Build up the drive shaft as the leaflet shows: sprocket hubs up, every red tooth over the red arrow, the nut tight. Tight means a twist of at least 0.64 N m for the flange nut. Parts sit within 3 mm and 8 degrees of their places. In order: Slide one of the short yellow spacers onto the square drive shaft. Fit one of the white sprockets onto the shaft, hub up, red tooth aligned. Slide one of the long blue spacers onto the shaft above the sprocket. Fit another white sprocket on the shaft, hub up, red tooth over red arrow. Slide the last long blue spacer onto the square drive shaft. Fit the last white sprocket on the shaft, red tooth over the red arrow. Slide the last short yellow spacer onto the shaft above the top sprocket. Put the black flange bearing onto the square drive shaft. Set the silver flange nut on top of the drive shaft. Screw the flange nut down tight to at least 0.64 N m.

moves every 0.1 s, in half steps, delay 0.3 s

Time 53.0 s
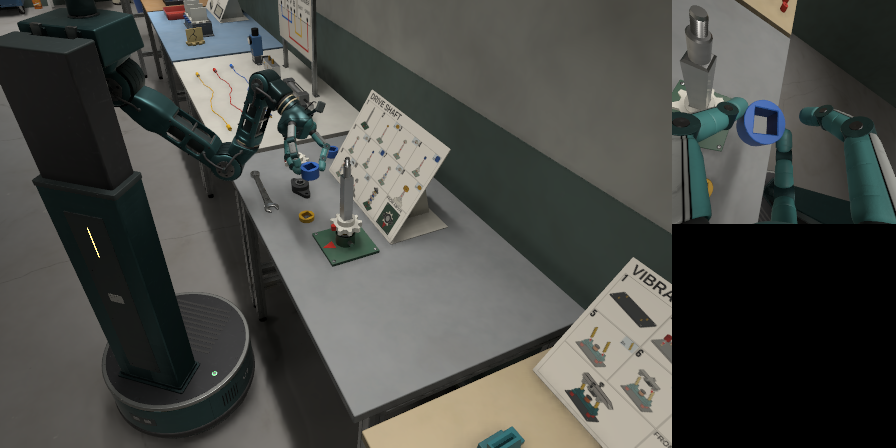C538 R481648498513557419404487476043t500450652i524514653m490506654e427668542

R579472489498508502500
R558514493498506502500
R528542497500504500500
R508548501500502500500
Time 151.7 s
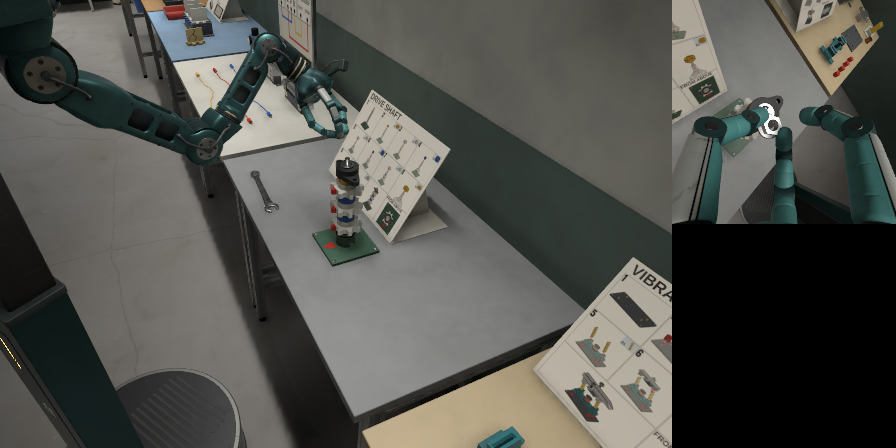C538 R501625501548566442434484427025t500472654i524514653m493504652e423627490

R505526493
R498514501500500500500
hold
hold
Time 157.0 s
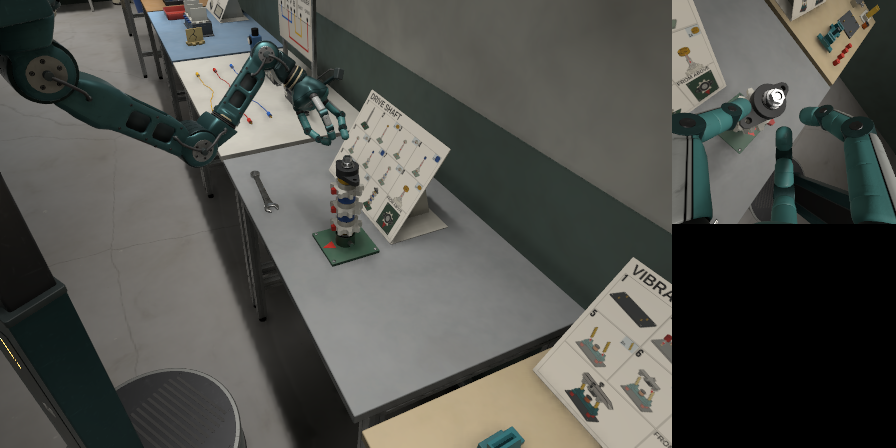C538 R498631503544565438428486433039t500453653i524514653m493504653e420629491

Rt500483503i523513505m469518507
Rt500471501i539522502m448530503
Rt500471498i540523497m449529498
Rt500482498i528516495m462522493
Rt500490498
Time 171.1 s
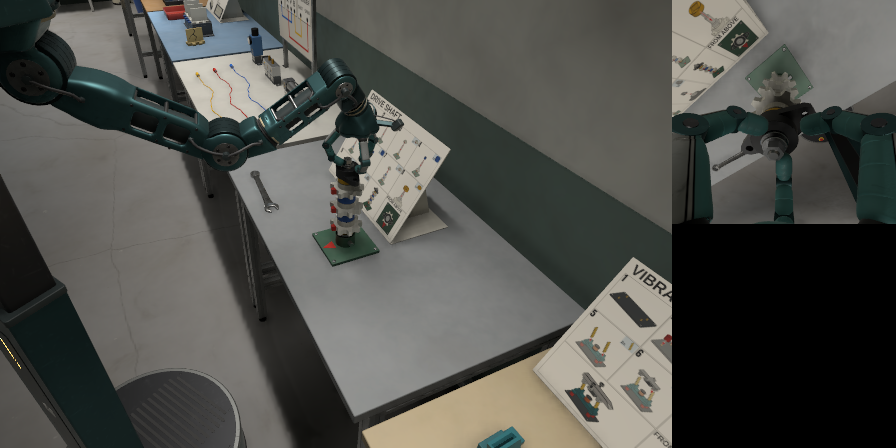C538 R513644493499600500432499426043t500474635i523513636m468518639e444615466

R447504466m501500499
R470504441i494496499m499501501
R508500441i496498501
R548500462i499499500
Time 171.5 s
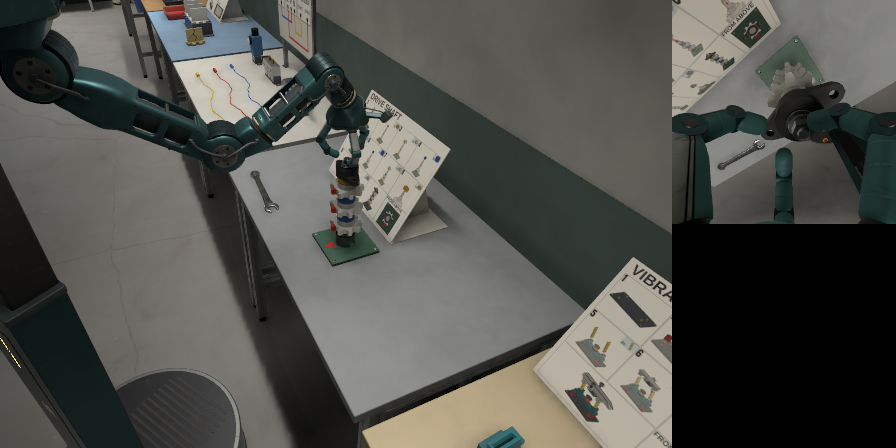C538 R507644499501600500432500427040t500473637i528516636m478513636e441619470

R567506486t500509496
R553502521t500508496
R521496550t500502499
R486500565t500499500m508495497
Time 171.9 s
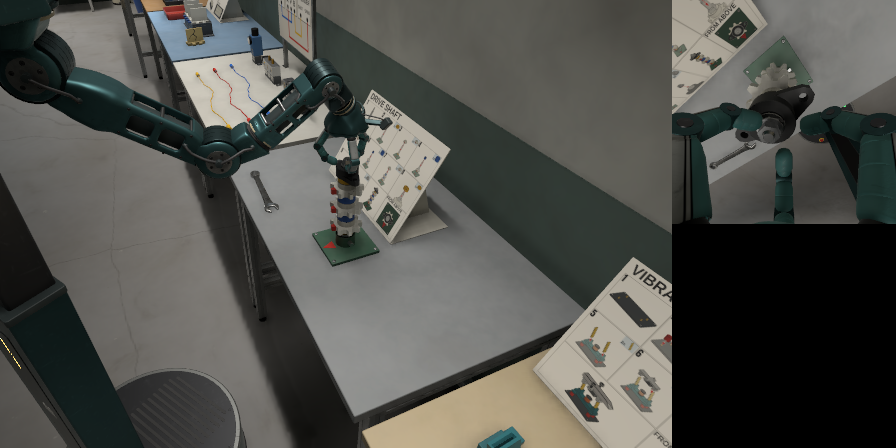C538 R507644492501600500433500426041t500467639i523513636m477513637e441620465

R458504551i501500500m510495496
R445506508m504498498
R448502467m501500500
R471502443i494496499m499501501
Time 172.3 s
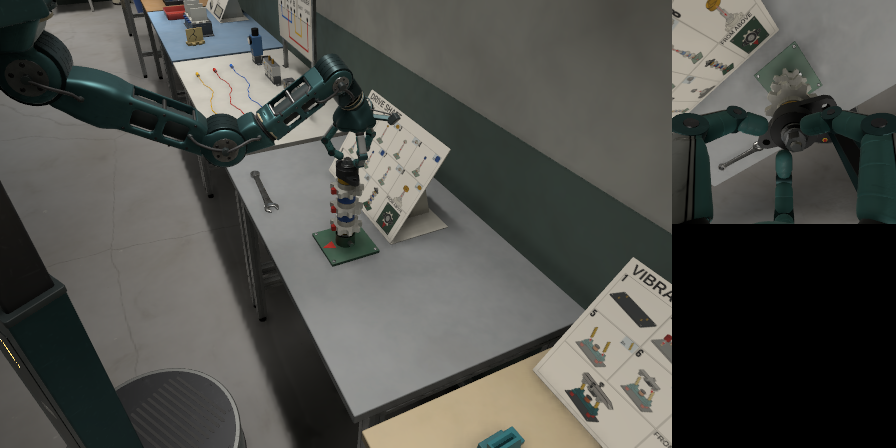C538 R511644500500600500432500427038t500473636i523514636m475514637e444615469

R509500442i496498500
R548500467i499499500
R572504485t500505498
R557502521t500506498
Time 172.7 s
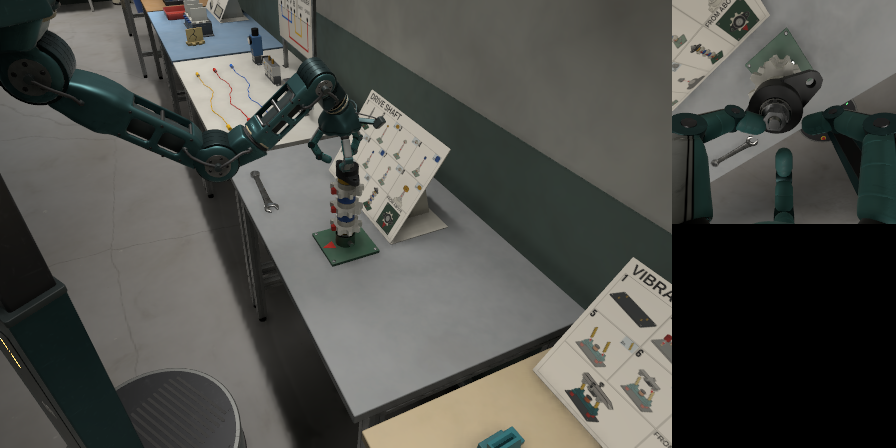C538 R504644495500600500432501427038t500472636i524514636m477513636e438623467

R523498549t500502499
R485498563t500500501m508495497
R457502554t500499501m510494496
R446506510m504498498
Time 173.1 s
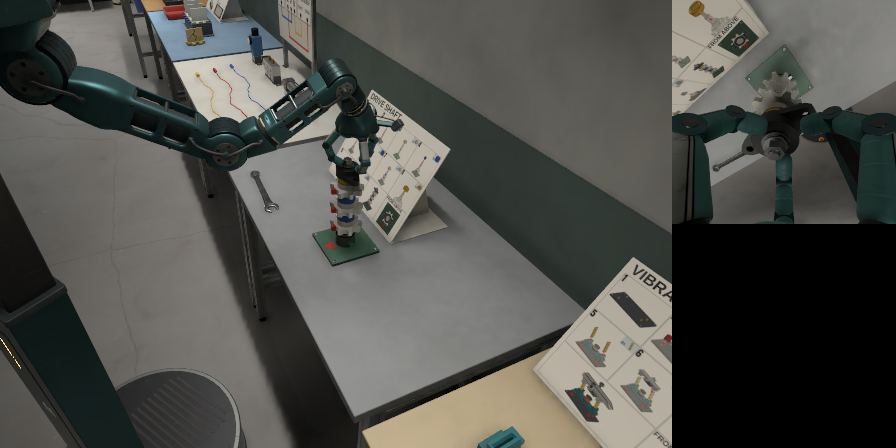C538 R513644493499600500432499426044t500473636i523513636m468519640e444615466

R448502467
R472502445m499501501
R509500442i496498500
R548500462i499500500
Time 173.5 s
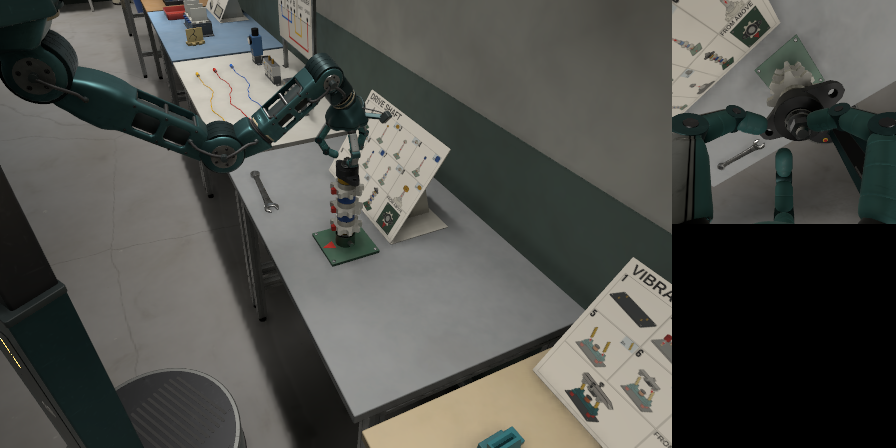C538 R507644499501600500432500427040t500473637i528516637m477513636e440620470

R567504486t500508496
R553502521t500508496
R523498549t500502499
R486498565t500499500m508496497
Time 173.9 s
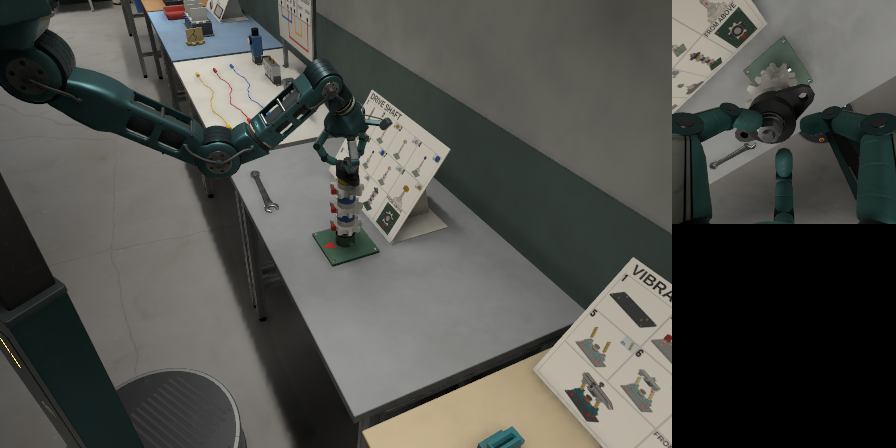C538 R509644492500600500432500426039t500470638i523513636m476514637e441621465

R458502553m510494496
R445504508m504497498
R448502467m501500500
R476502454i493496498
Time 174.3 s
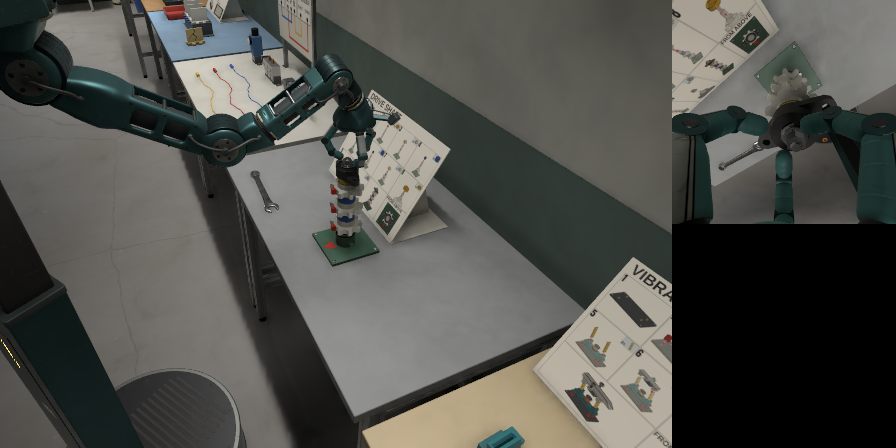C538 R511644500500600500432500427038t500473636i523514636m475514637e444615469

R514500463
R529498491i499499500m499501500
R526504511
R517502514t500502500i501500500
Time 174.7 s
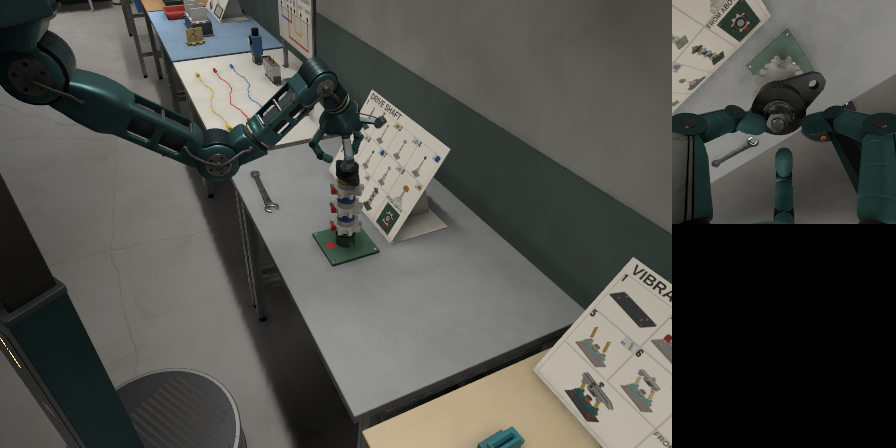C538 R505644494500600501432501427038t500471637i524514636m477513636e439623468

Rt500501500
hold
hold
hold
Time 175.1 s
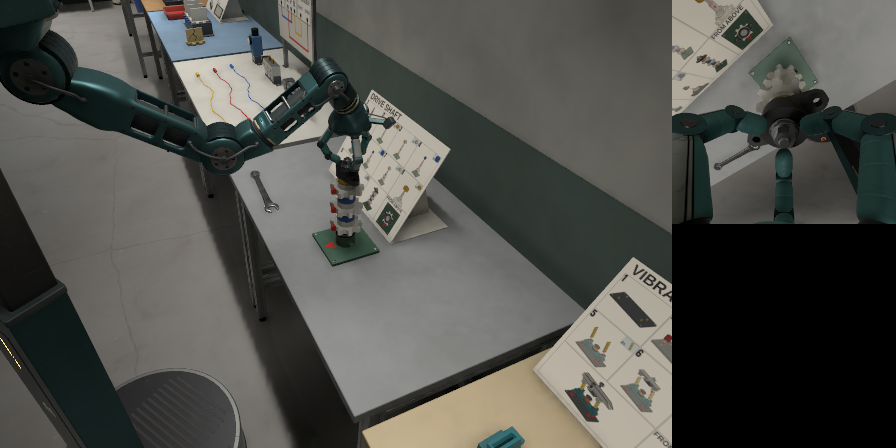C538 R509645496500600500432500427037t500472636i523513636m476514636e441619467

hold
R501502502
R501502502
hold
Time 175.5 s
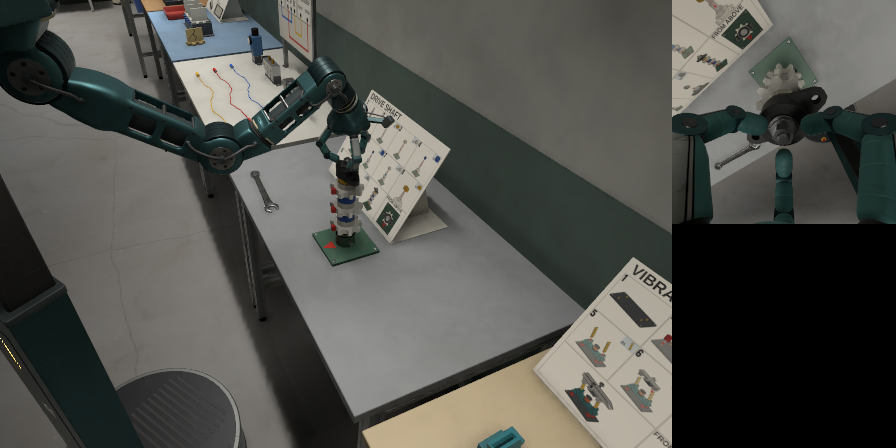C538 R509644495500600500432500427038t500473636i523514636m476514636e441619467

hold
R498496501500466500500t500503500i498499500m502499500
R497494499500432500500t500505500i496498500m504498500
R499494498500418500500
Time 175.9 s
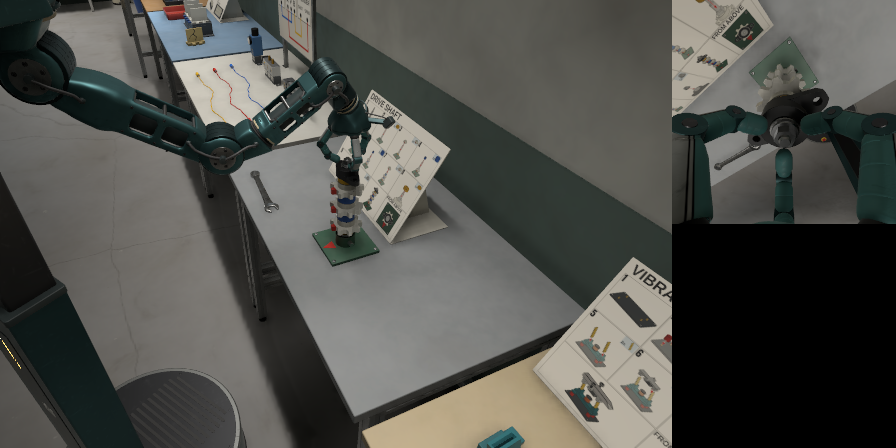C538 R509644496500600500432500427038t500473636i523514636m476514636e441619468

R499498498500416500500t500500499i498499499m502499499
R500498500500416500500t500505497i492495495m508496495
R500498500500416500500t500499500i499499500m501499500
R501500502500416500500t500504498i494496497m506496497
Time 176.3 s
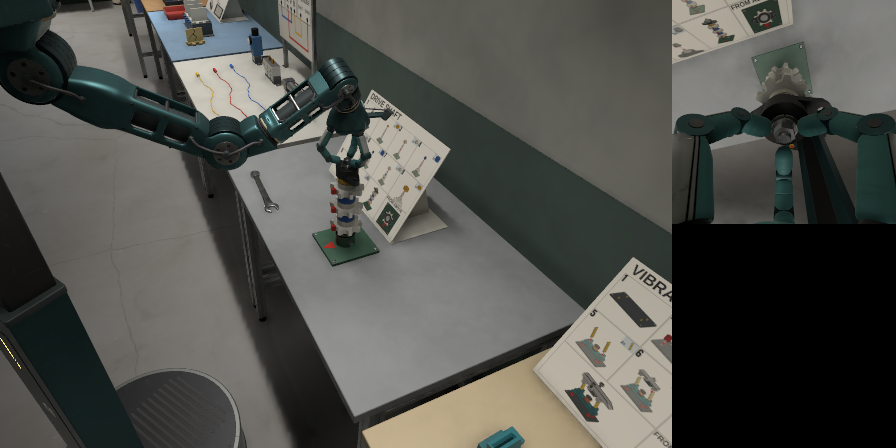C538 R509644496500600500472500404030t500478636i520512636m480512636e445615466

R501500502500420500500t500499502i503502503m498501503
R500498500500450500500
R498498501500480500500
Rm498501501
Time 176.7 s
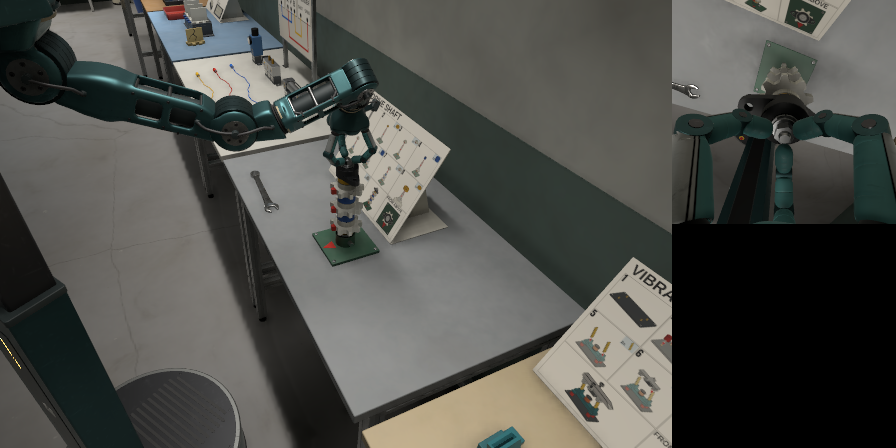C538 R509644496500600500532499405021t500480634i515509634m484509634e451604466

R500500500
hold
hold
hold
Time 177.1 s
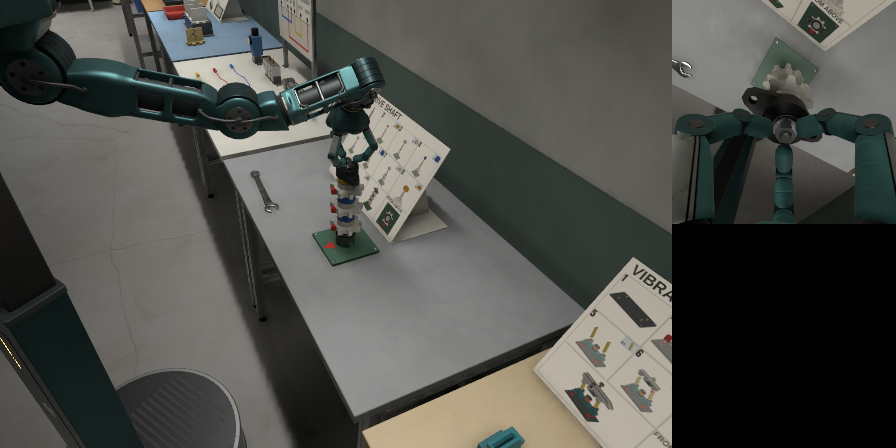C538 R508643496500600500546500411027t500479636i519511637m482511636e453597466

hold
R499498498
hold
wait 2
Rt500505500i496497500m504497500
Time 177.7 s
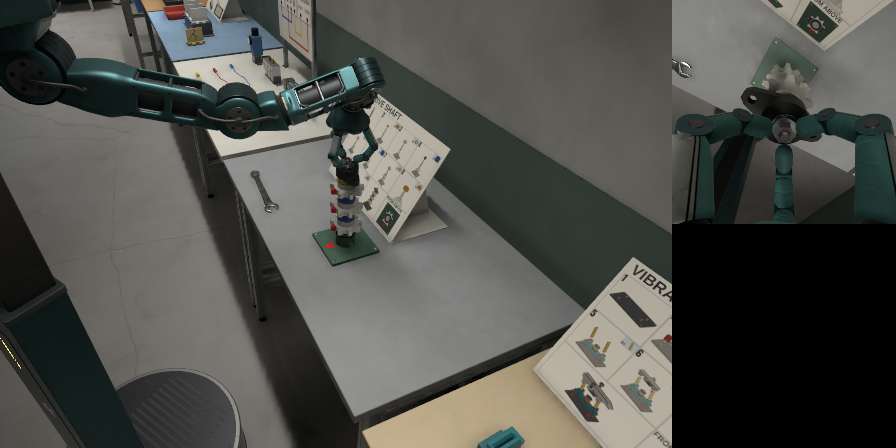C538 R509643496500600500546499411027t500478636i519511637m481511637e453597466

hold
Rt500505500i495497500m504497500
R498500501t500504500i495497500m505497500
Rt500504500i495497500
Rt500498500i500500499m505497500
Rt500504496i492495493m507496494
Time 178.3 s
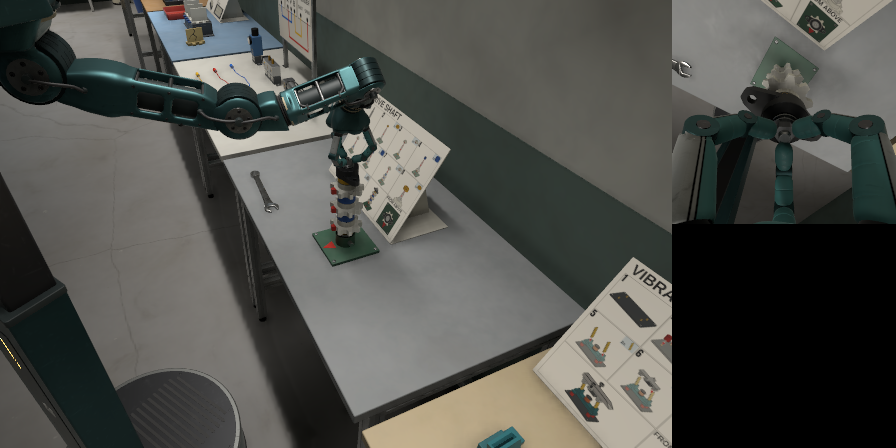C538 R509643496500600500546500411018t500483636i515509637m485509637e453597466

Rt500510492i485491487m514492488
Rt500515489i479488482m518490482
Rt500513492i481489485m516491485
Rt500514490i480488483m518490483
hold
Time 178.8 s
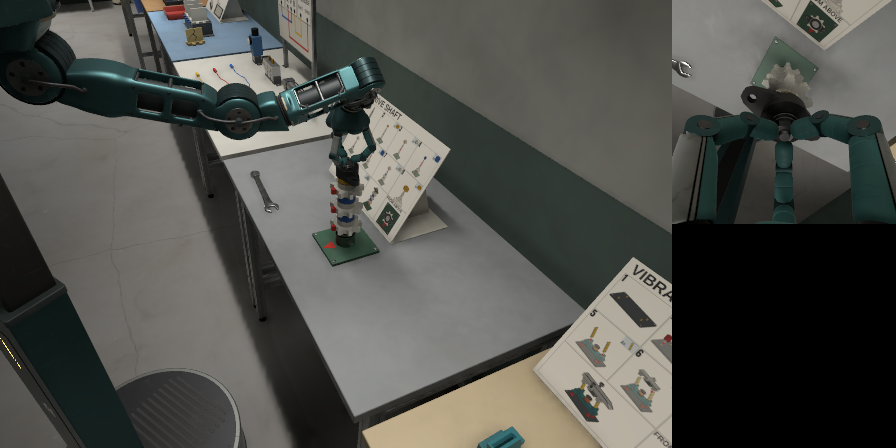C538 R508643495500600500546500411014t500485636i514508636m488507637e453598466

hold
R500504500
R498510501
R498516501500500500500
R498522501
R498526501
R498532501
R498536501
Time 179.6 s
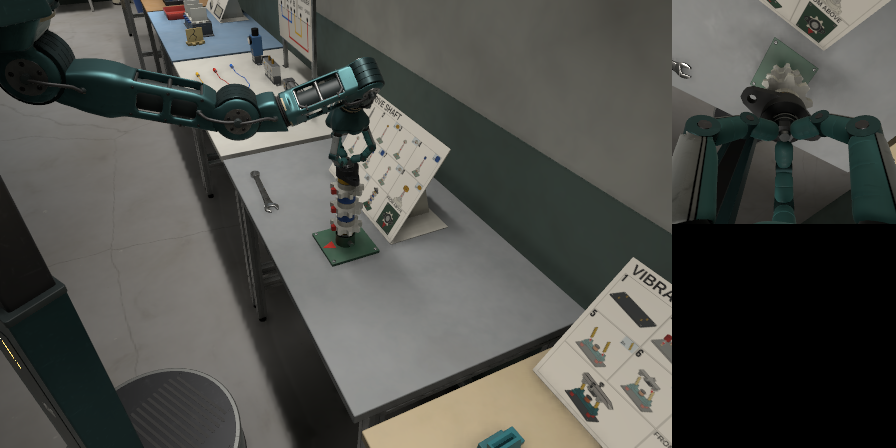C538 R508643495501600500545500411014t500485635i514508636m488507636e453598466

R498540501
R498542501497504504500
R498542501498514505500
R498544501498524505500
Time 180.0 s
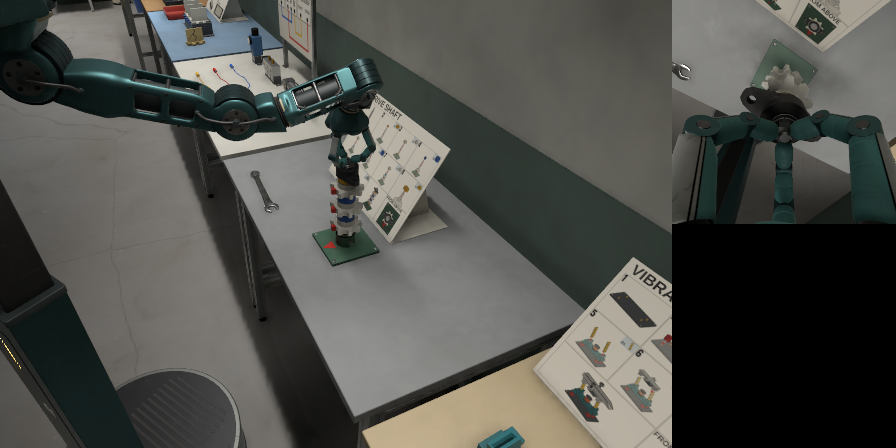C538 R508644495502600501545500411014t500485634i514508636m488507635e453598466

R498544501498528505500
R498544501497528506500
R497544499497528506500
R497544499498530505500
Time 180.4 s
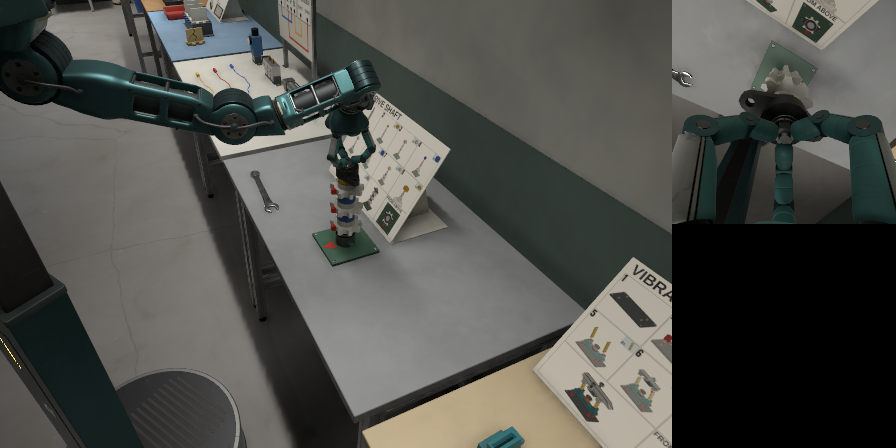C538 R509644496503600501537500407014t500485634i514508635m487507634e452601466

R497544499498532505500
R497544499498532505500
R497540499498532505500
R497542499498532505500
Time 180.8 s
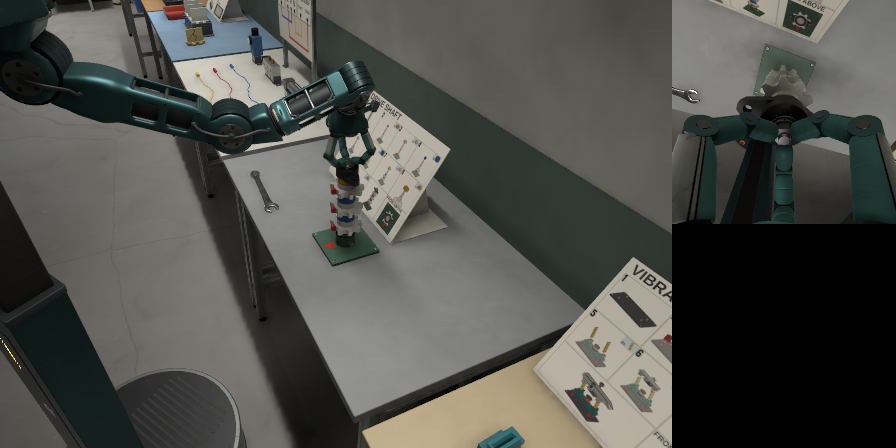C538 R509644496503600501520501402015t500485634i514508634m487508633e450606465

R497544499498532505500
R499544498497532506500
R499546498498532508500
R498546497499528507500
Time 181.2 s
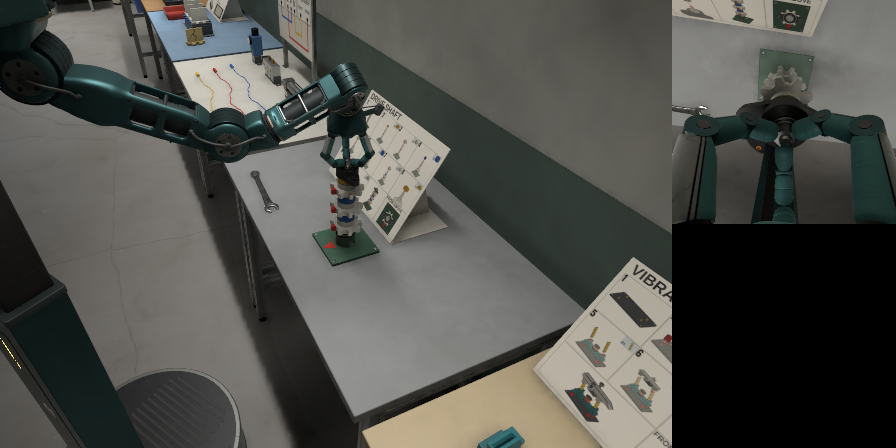C538 R508645496503600501501501400016t500485634i516509635m486508634e447611465

hold
hold
hold
R497524499499504503500t500507496i488493494m511494494
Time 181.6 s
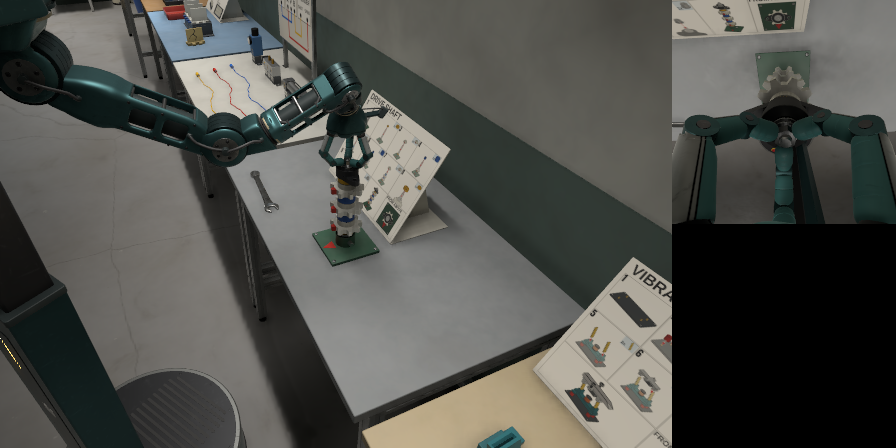C538 R509645496503600501486501401017t500485634i516509635m486508634e446613465

R498504501500502500500t500500501i499499500m501500500
R498500501500502500500t500499500i501500500m499500500
R498498501502502499500t500498500m499501500
R497488499t500497500i502501500m499501500
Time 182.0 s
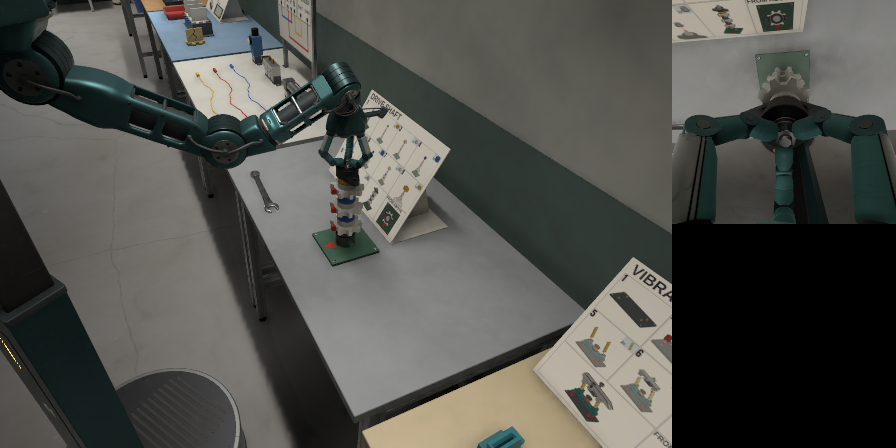C538 R509645496503600501483501401017t500485635i516509635m486508634e445614465

R497476499t500497500i502501500m498501500
R495464498501500497500t500491501i508504500m492504501
R489460497502500492500t500486503i512507504m487507504
R474462490506500483500t500485508i514508510m485509510
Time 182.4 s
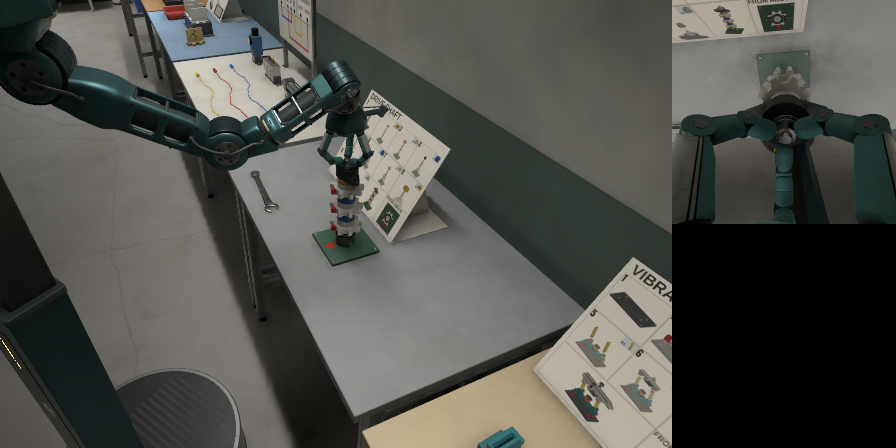C538 R508644496503600501483502401020t500483635i517510636m484509635e445615465

R456468483509500475500t500489507i509505508m489506508
R440470478510500469500
R437468478511500466500i501501501
R444472481512500468500t500498501
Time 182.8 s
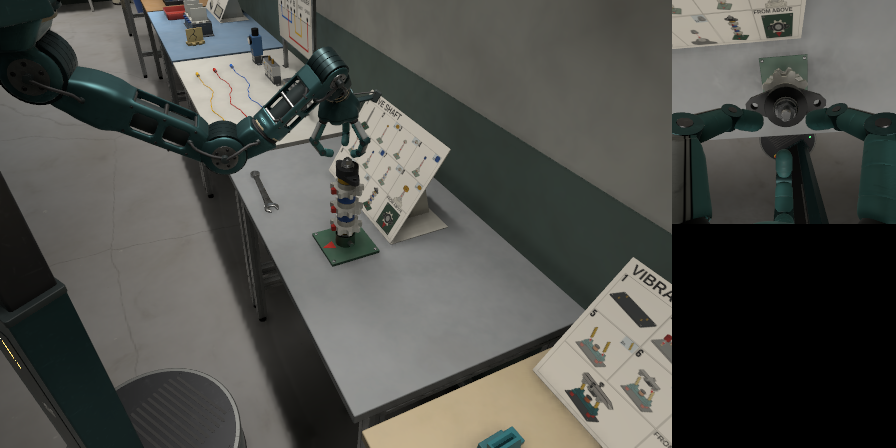C538 R505635495512599504483506402052t500467641i530518642m470517642e444617464

R453478485510500474500t500499500
R466484489507500480500
R479488491505500488500t500500501
R489494497502500495500t500499501
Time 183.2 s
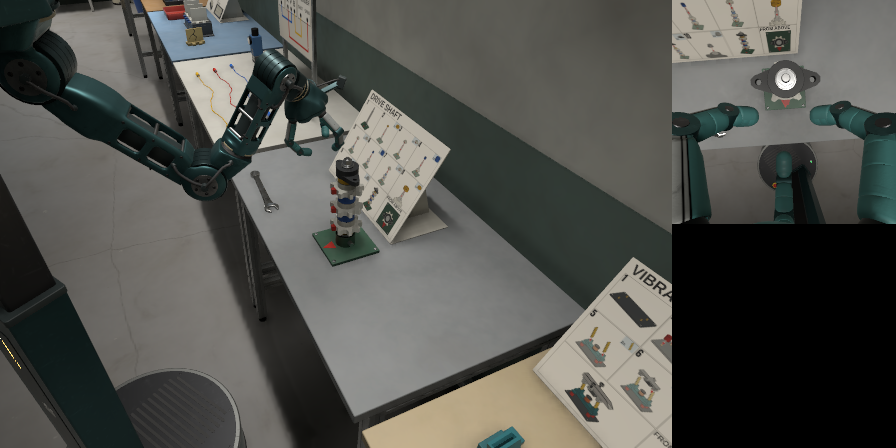C538 R493629491535593513486518403059t500462644i533519645m467519644e433630460

hold
R500502500
hold
hold
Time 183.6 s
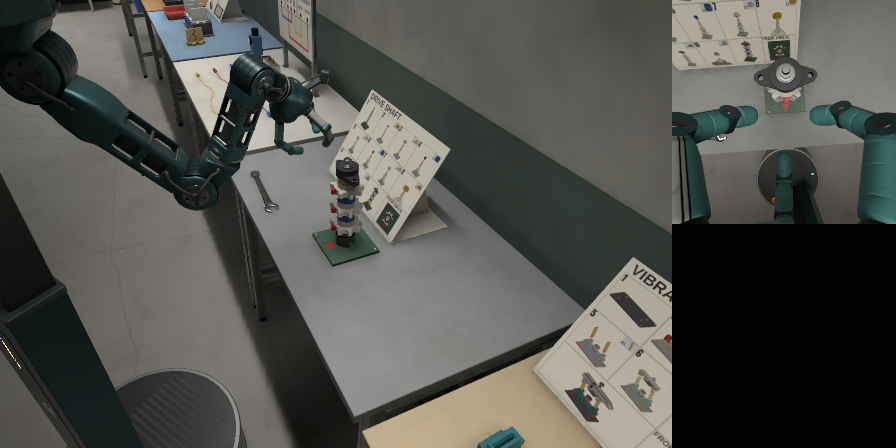C538 R489626489543589515488522403059t500462644i533519645m467519644e428635458

hold
hold
hold
hold
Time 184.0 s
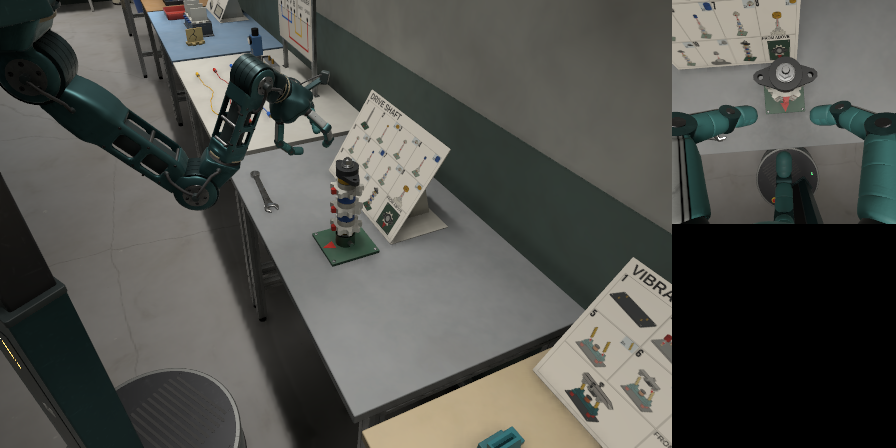C538 R489627489543589515488522403059t500462644i533519645m467519644e428635458

hold
hold
hold
hold
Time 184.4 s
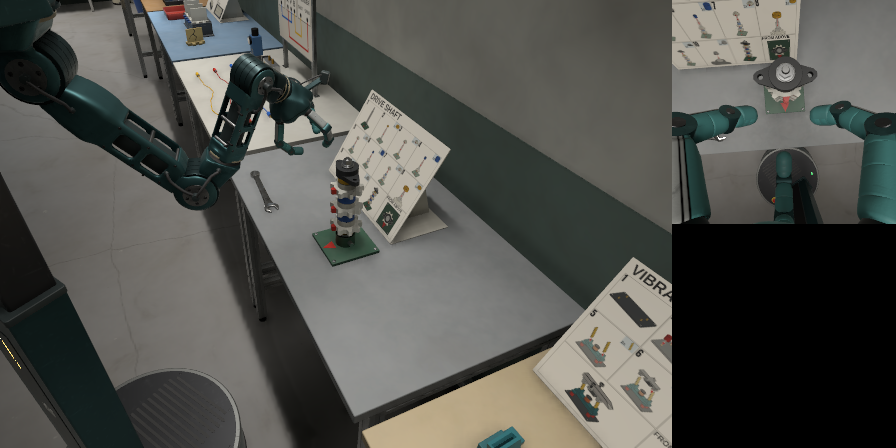C538 R489627489543589515488522403059t500462644i533519645m467519644e428635458

done
